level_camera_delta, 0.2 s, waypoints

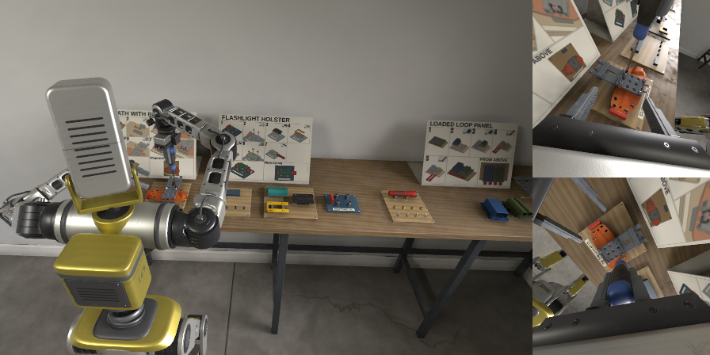R -349 731 1080, 0 100 0, 32 0 95, 29. L -461 829 1063, 79 57 21, 25 0 -97, 80. Base. Camera 916, 2 60 80, 100 -4 0

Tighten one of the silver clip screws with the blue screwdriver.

R499502500499557500491 L499499500501500500499
